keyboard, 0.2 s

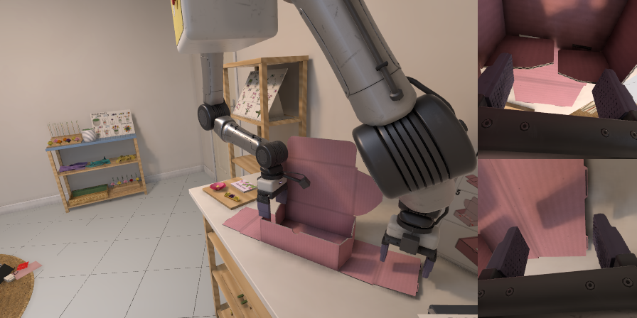R 369 453 510, -5 100 4, 79 6 -61, 76. L 83 406 730, 0 100 0, -61 0 -80, 94. Base. Camera 1293, -2 31 95, 100 7 0

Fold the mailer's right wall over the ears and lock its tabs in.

R> a1 f18 w1
